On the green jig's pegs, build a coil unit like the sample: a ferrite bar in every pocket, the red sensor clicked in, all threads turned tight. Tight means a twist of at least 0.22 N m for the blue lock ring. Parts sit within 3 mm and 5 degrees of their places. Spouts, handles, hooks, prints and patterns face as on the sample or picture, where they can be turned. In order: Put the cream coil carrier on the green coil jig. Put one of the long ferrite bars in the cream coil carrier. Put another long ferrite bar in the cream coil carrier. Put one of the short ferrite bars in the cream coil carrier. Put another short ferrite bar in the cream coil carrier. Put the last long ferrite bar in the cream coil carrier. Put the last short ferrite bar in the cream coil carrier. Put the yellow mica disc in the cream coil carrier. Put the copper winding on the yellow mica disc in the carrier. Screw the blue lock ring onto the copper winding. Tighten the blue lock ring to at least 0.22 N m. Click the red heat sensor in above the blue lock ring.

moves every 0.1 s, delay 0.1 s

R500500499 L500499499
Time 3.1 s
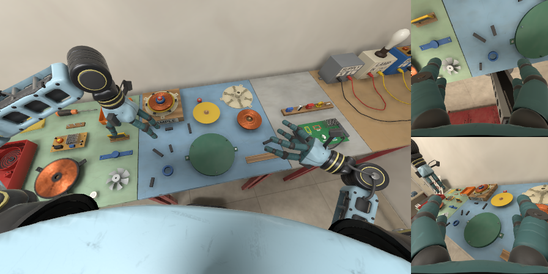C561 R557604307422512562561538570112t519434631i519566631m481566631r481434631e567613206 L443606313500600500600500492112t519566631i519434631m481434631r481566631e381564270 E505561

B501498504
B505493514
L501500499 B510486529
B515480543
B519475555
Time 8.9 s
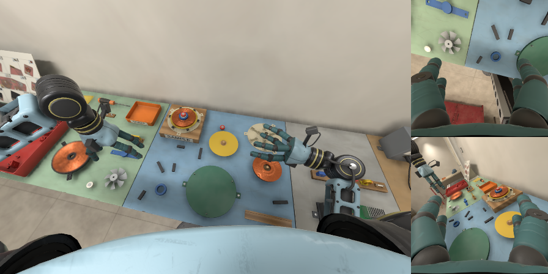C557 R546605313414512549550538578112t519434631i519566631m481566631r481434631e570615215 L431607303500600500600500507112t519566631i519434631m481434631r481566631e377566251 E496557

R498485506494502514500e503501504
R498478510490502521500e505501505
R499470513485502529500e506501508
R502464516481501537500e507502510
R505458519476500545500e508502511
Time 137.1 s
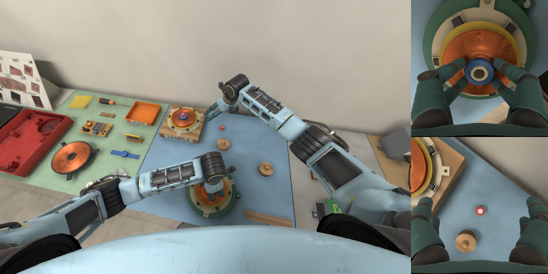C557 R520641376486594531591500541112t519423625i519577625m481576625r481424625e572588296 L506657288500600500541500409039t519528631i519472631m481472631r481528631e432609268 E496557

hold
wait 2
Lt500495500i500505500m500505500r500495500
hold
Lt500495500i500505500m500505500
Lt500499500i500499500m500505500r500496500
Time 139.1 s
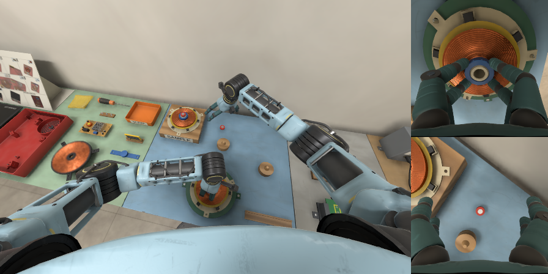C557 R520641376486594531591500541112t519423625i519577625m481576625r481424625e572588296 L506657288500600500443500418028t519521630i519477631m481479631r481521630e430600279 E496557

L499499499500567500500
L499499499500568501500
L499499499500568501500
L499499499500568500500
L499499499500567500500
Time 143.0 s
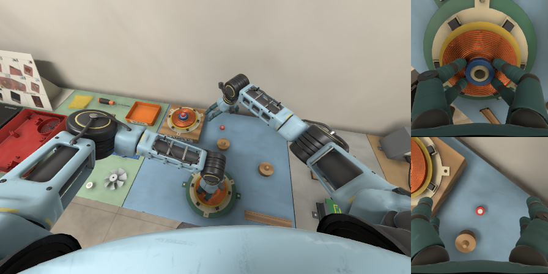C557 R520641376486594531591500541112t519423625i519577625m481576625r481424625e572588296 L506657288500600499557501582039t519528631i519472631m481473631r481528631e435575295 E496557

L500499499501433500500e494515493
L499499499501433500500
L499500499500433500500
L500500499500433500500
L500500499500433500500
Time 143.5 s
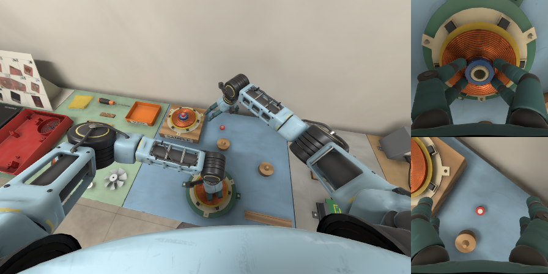C557 R520641376486594531591500541112t519423625i519577625m481576625r481424625e572588296 L506657288500600500457500590039t519528631i519472631m481472631r481528631e432583291 E496557

L499500499500433500500
L499500499500433500500
L500500499501433500500e497517488
L500499499501433500500
L500499499501433500500
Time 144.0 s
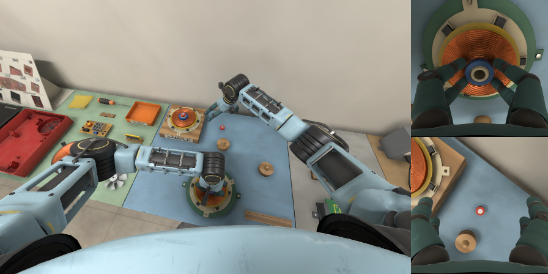C557 R520641376486594531591500541112t519423625i519577625m481576625r481424625e572588296 L506657288500600500401500516039t519528631i519472631m481472631r481528631e431591286 E496557

L499500499500433500500
L499500499500434500500
L499500499500434500500
L500500499501433500500e501519483
L500500499501433500500
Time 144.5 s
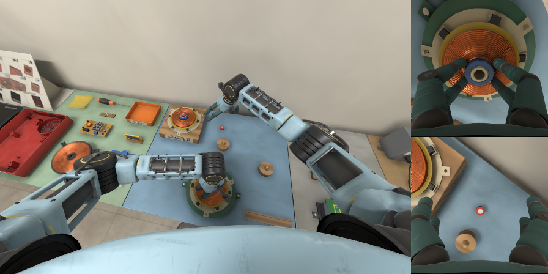C557 R520641376486594531591500541112t519423625i519577625m481576625r481424625e572588296 L506657288500600499430499428039t519528631i519472631m481472631r481528631e430600279 E496557

L500500499501433500500
L499500499500433500500
L499500499500433500500
L499500499501434500500e506516478
L500500499501440500500
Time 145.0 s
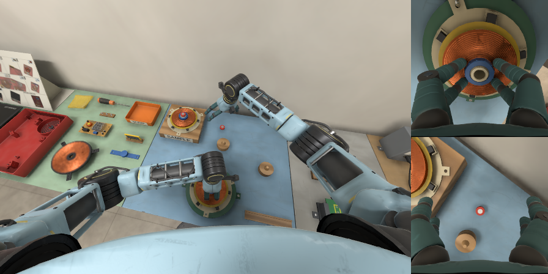C557 R520641376486594531591500541112t519423625i519577625m481576625r481424625e572588296 L506657288500600499510499400039t519528631i519472631m481472631r481528631e431606272 E496557

L500499498501448500500
L500499498500466500500
L500499499500482500500
hold
hold
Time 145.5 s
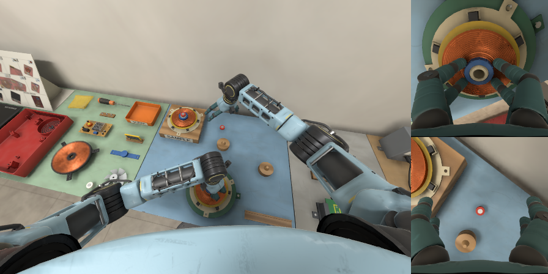C557 R520641376486594531591500541112t519423625i519577625m481576625r481424625e572588296 L506657288500600499569499428039t519528631i519472631m481472631r481528631e434611265 E496557

L499500499
hold
Lt500496500i500505500m500505500r500496500
hold
Lt500496500i500505500r500496500
Lt500496500i500499500m500505500r500496500
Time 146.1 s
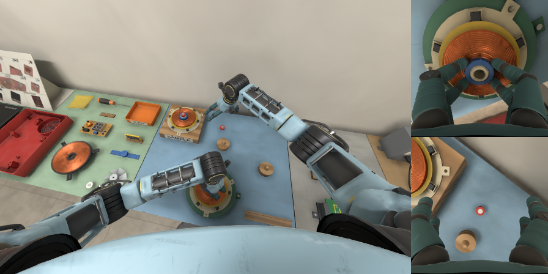C557 R520641376486594531591500541112t519423625i519577625m481576625r481424625e572588296 L506657288500600500570500428033t519524631i519475631m481477631r481524631e434611264 E496557

Lt500500501i500501500m500501500r500499500
Lt500494498i500512497m500511497r500489497
Lt500488496i500521493m500519493r500481494
Li500521493m500520493r500481494
L500499499500508500500
L500499499500522500500
L500499499501539500500m500517494
L500499499500553500500e493485523
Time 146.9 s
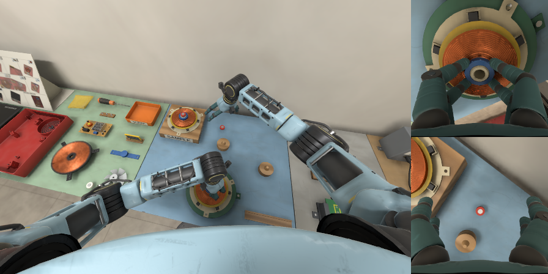C557 R520641376486594531591500541112t519423625i519577625m481576625r481424625e572588296 L506658288500600500563500423028t519522630i519478631m481479631r481522631e433610265 E496557

L500499499500562500500t499489496i500520493m500519493r500481493
L500499499500566500500t499487496i500522492m500521492r500479492
L500499499500567500500t499485495i500525490m500524490r500476490
L500499499500567500500i500526489m500525489r500475489
L500499499500568500500e497478522
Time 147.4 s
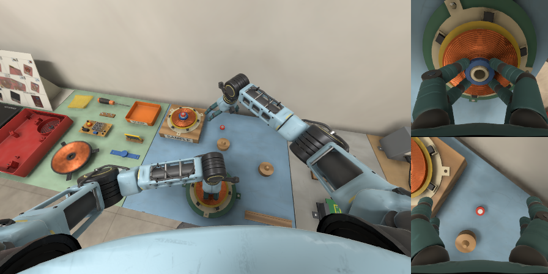C557 R520641376486594531591500541112t519423625i519577625m481576625r481424625e572588296 L506657288500600500484500401027t519522630i519478631m481479631r481521630e431604274 E496557

L500499499499568500500
L499499499499568500500
L499499499500567500500
L499499499500567500500
L499499499500567500500
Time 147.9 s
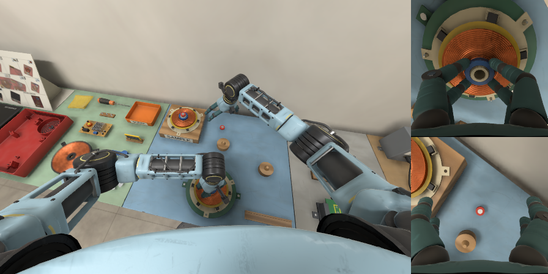C557 R520641376486594531591500541112t519423625i519577625m481576625r481424625e572588296 L506658288500600500409500458027t519521630i519478631m481479630r481521630e430595282 E496557

L499499499500567500500e503478517
L499499499500568500500
L499499499500568500500
L500499499500568500500
L499499499500567500500
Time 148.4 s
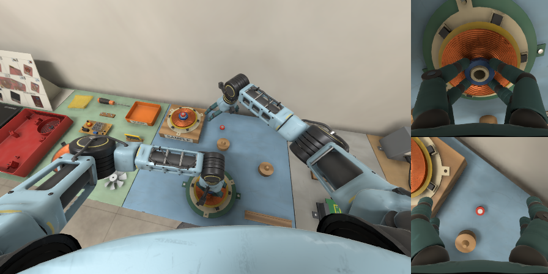C557 R520641376486594531591500541112t519423625i519577625m481576625r481424625e572588296 L506657288500600500414500551027t519521630i519478631m481479630r481521630e431587289 E496557

L499499499500567500500
L499499499501567500500
L499499499501568500500
L499499499501568500500
L499499500500568500500e509479509
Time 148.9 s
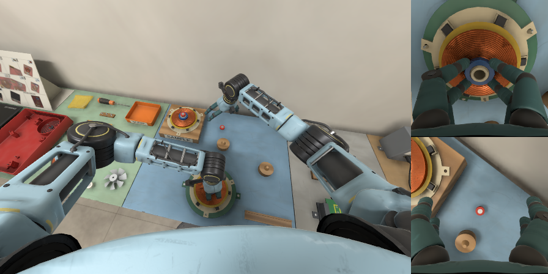C557 R520641376486594531591500541112t519423625i519577625m481576625r481424625e572588296 L506658288500600500492500600027t519521630i519478631m481479630r481521630e433579293 E496557

L499499500500564500500t499487496i500523491m500522491r500478492
L499499500500558500500t499485494i500526489m500525489r500475489
L499499499501544500500
L499499499501527500500
Lt499486495
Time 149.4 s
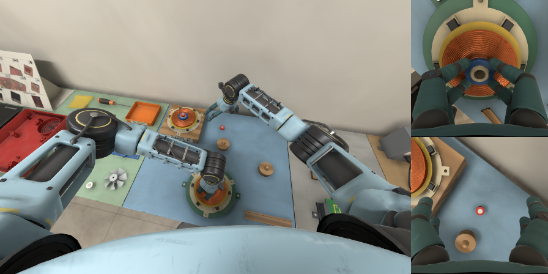C557 R520641376486594531591500541112t519423625i519577625m481576625r481424625e572588296 L506658288500600500571500571026t519521630i519478631m481480630r481521630e436573296 E496557

hold
L499499500
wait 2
Rt500502501i500498502m500499501r500501501 Li501526489m501523490r501475490
Rt500505503i500495504m500495503r500505503
Rt500508504i500491505m500492505r500508505
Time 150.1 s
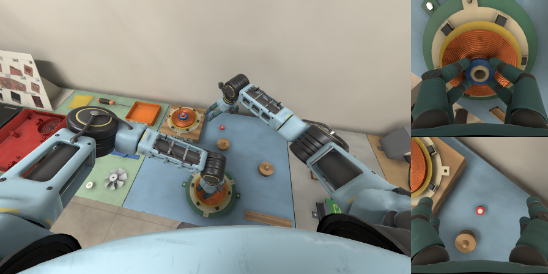C557 R520641376486594531591500541112t519424626i519576625m481576625r481424625e572588296 L506658288500600500577500563026t520521630i519479631m481480630r481521630e436572297 E496557

Rt500509505i500491505m500491505r500509505
Rt500506503
hold
Li501526489m501523490r501475490
Li501526489m501523490r501475489
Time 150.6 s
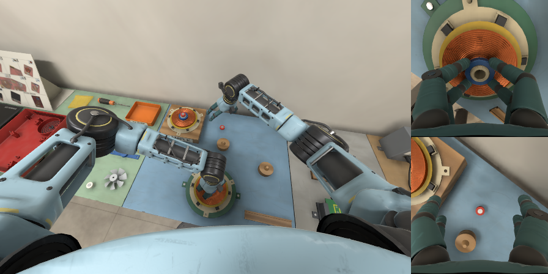C557 R520641376486594531591500541112t519434631i519566631m481566631r481434631e572588296 L506658288500600500577500563026t520521630i519479631m481480630r481521630e436572297 E496557

Rt500506500i500494500m500493500r500507500 Lt499489497i501520493m501518493r501481493
Rt500512500i500488500m500487500r500513500 Lt499496499i500507498m500506498r500493498
Rt500512500i500488500m500488500r500512500 Lt500501500i500499500m500499500r500501500
Rt500512500i500489500m500488500r500512500 Lt500503500i500497500m500497500r500503500
Rt500512499i500489499m500488499r500512499 Lt500504500i500497500m500496500r500503500
Rt500512494i500489497m500488495r500512494
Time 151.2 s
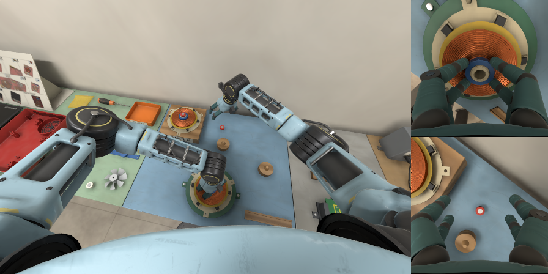C557 R520641376486594531591500541083t519452631i519551631m481549631r481451631e572588296 L506658288500600500578500563033t521524630i519475631m481477631r481525631e437572297 E496557

Rt500513487i500488491m500488488r500513488 Lr500502500
Rt500516483i500484484m500483483r500517483 Lt499500500i500499500r500501500
Rt500513486i500485484m500486485r500514485 Lt500499500
Rt500509490i500488487m500490489r500510489
Rt500508495i500492491m500492493r500508493
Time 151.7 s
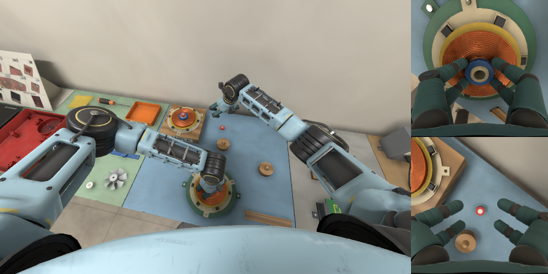C557 R520641376486594531591500541042t519472613i519531616m481529614r481471614e572588296 L506658288500600500578500562035t520525630i519474631m481475631r481526631e437572297 E496557

Rt500502498i500492495m500493496r500507497
Rt500504499i500498498m500498498r500503498
Ri500497499m500497499r500503499 Lm500501499
Rt500501499i500498499m500498499r500502499
Rt500503498i500494497m500494497r500506497
Rt500502500i500498499m500498499r500502499 L500499499m500502500
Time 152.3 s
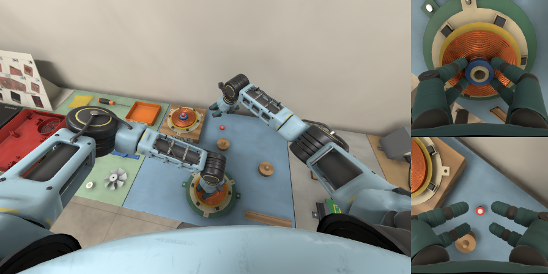C557 R520641376486594531591500541026t519479608i519521609m481521608r481480608e572588296 L506658288500600500578500562035t521525630i519474631m481475630r481526631e437572297 E496557

R500501499t500504499i500495498m500495498r500505498 L500493499
R500504499t500499501i500501501m500501501r500498501 L498485500
R500510499501500500500 L491474504502500501500
R499516498502500501500r500497502 L481468510504500503500t499501500i500499500m500498500
R499521498 L468468518506500505500t499502500m500497500r500501500
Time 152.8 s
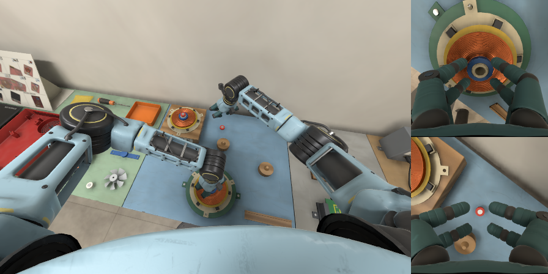C557 R520644376486594532591500541024t519480609i519520609m481520608r481480608e572589295 L503651290499600502578499563035t520525630i519474631m481476630r481526631e434568297 E496557

R500524498502500501500m500501501 L457473525508500507500t499503500i500498500m500496500
R500524499502500501500 L449480529509500508500t499502501m500497501
R500524499503500501500 L446484532510500509500r500501501
R499523498 L444487533510500509500
R500521498 L445489533510500509500r500501500
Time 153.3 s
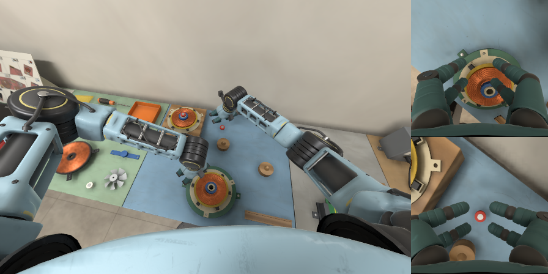C557 R520653376485593534591500541025t519480609i519521609m481520609r481480609e571591293 L486642301490599513578500562039t519528631i519472631m481472631r481527631e423559297 E496557

R500517498502500500500 L446493531509500508500
R500512499 L450496529509500508500
R500506499 L460500523507500506500
L472502516505500505500
L485503508503500503500
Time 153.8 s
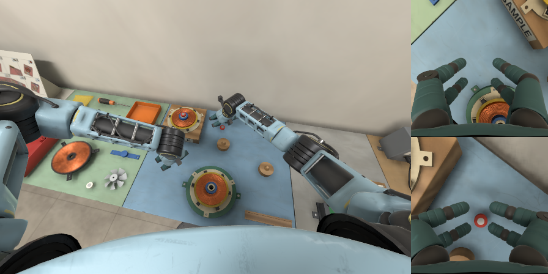C557 R520659376485592536591500541025t519480609i519521609m481520609r481480609e569594292 L466640313480595525578500562039t519528631i519472631m481472631r481528631e410553292 E496557

hold
hold
hold
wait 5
R500501499
R501504499
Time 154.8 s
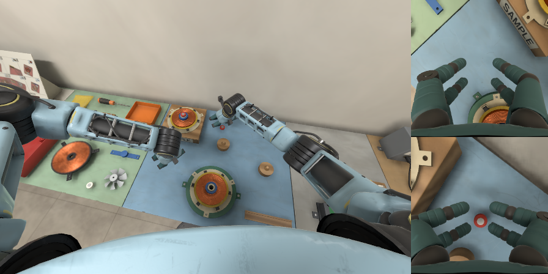C557 R520659376485592536591500541025t519480609i519521609m481520609r481480609e569594292 L463641315478594527578500562039t519528631i519472631m481472631r481528631e408552292 E496557

R501510499
R501514498500501501500
R501516498
R501514498
R501509499500500500500
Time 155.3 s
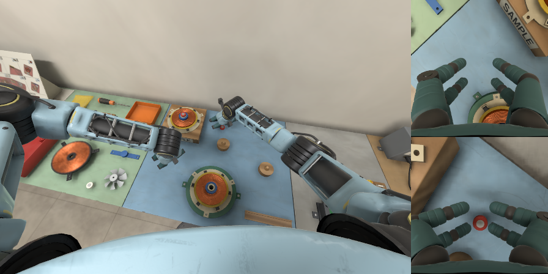C557 R520663376484592536592500540025t519480609i519521609m481520609r481480609e568595292 L463641315478594527578500562039t519528631i519472631m481472631r481528631e409552292 E496557

hold
hold
hold
Rt500505500i500495500m500495500r500505500
hold
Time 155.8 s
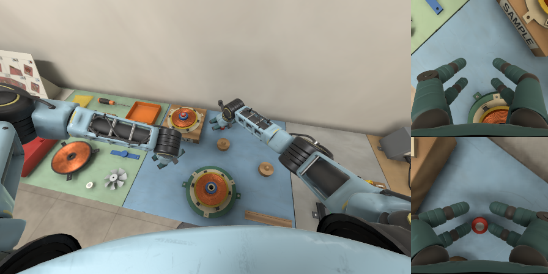C557 R521666376484592536592500540025t519480609i519521609m481520609r481480609e566595292 L463641315478594527578500562039t519528631i519472631m481472631r481528631e409552292 E496557

Rt500505500m500495500r500505500
Rt500505500i500495500m500495500r500505500
Rt500505500i500495500m500495500r500505500
Rt500505500i500495500m500500499r500500499
Rt500505500i500495500m500500499r500500499
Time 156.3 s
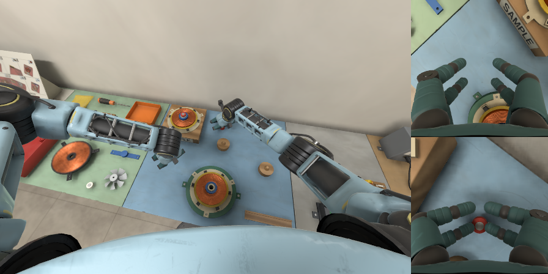C557 R521666376484592536592500540008t519488609i519513609m481515610r481485610e566595292 L463641315478594527578500562039t519528631i519472631m481472631r481528631e409552292 E496557

Rt500505500i500495500
Rt500505500i500495500
Rt500504500i500495500
Rt500500499i500500499m500498499r500502499
Rt500500498i500499498m500497498r500503498
R500499498
R500493498t500503498i500496497m500494497r500506497
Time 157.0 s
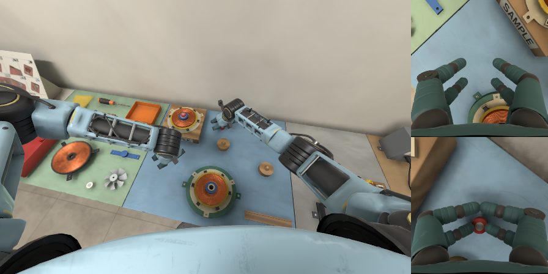C557 R521666376484592536592500540000t519494608i519508608m481516609r481484609e566595292 L463641315478594527578500562039t519528631i519472631m481472631r481528631e409552292 E496557

R500486496i500496498
R497476486t500501500i500498499m500496498r500504498e520499497
R495470473i500499500
R492470457m500496498r500504498 Le501497501
R490474446
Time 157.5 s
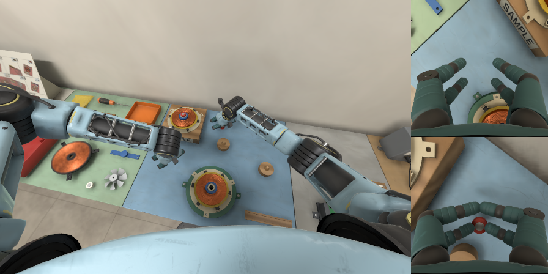C557 R520658371484592536592500540000t519494608i519507608m481515609r481484609e572595290 L463641315478594527578500562039t519528631i519472631m481472631r481528631e409552291 E496557

R488480439
R487484436
R486488435i500498499
R486490435e518510481
R486493434e514509483
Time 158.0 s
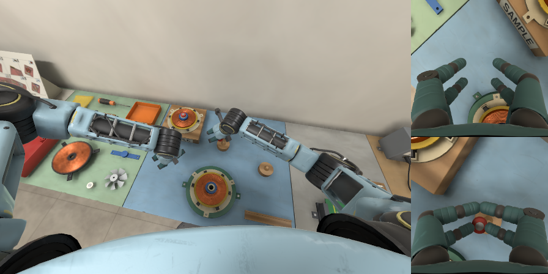C557 R514651346484592537592500540000t519494608i519507609m481515609r481484609e584599282 L463642315478594527578500562039t519528631i519472631m481472631r481528631e409552292 E496557

R486494434
R487496434
R486497434
R486500434e501512481
R486501434e499512482
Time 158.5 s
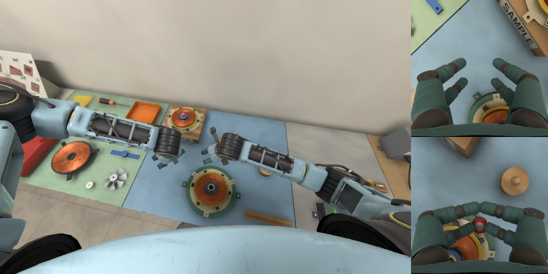C557 R508648317484592536592500540000t519494608i519507609m481515609r481484609e589604272 L463641315478594527578500562039t519528631i519472631m481472631r481528631e409552292 E496557

R487504436i500499499e497512482
R488506441e495512482
R490509455
R494509469
R496507484
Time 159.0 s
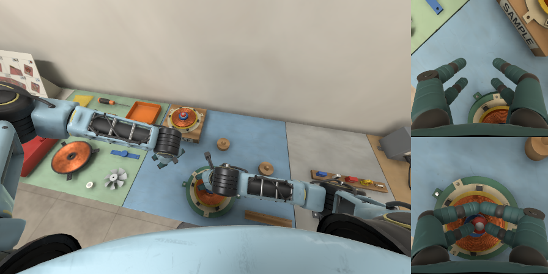C557 R504651295484592536592500540000t519494608i519507609m481515609r481484609e588608265 L463641315478594527578500562039t519528631i519472631m481472631r481528631e409552292 E496557

Ri500498499
hold
hold
hold
R501501499500500498500
R501502499500500497500
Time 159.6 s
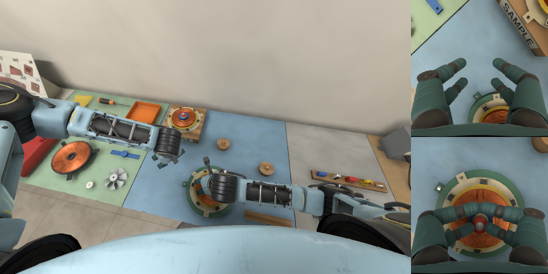C557 R504652294484592536592500540000t519494608i519507608m481515609r481484609e587609264 L463641315478594527578500562039t519528631i519472631m481472631r481528631e409552292 E496557

R501504499500500497500
R501506499
R501508499
R500508499
hold
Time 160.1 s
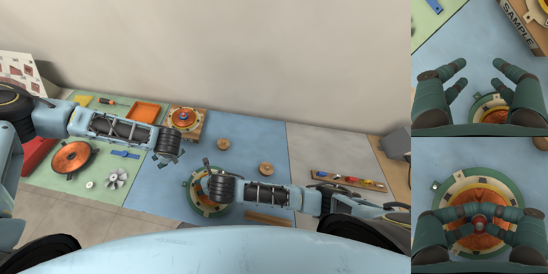C557 R504654294487593536592498540000t519494608i519507608m481515609r481484609e587609264 L463641315478594527578500562039t519528631i519472631m481472631r481528631e409552292 E496557

hold
hold
R500503499
R501505499
R501506499
R501507499
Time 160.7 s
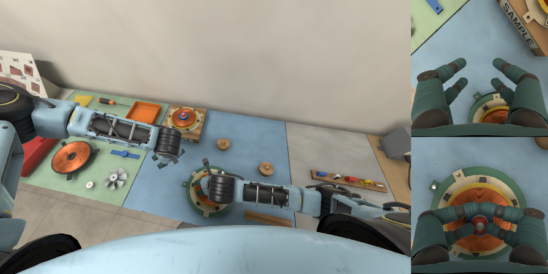C557 R504656294487593535592498540000t519494608i519507608m481516609r481485608e586609264 L463641315478594527578500562039t519528631i519472631m481472631r481528631e409552292 E496557

R501509499
R501510499
R501510499
R501511498i500499499
R501512498
R501512498
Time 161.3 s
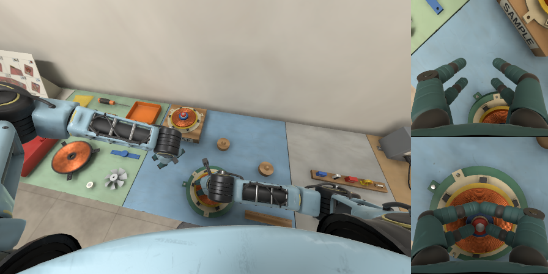C557 R504656294487593535592498540000t519494608i519507608m481517607r481485606e586610264 L463641315478594527578500562039t519528631i519472631m481472631r481528631e409552292 E496557

Ri500498499
R502512498m500495501
hold
Rr500503502
hold
hold
R502512498
R502513498
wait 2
R502511498
R502508497
R502505497
R502502498
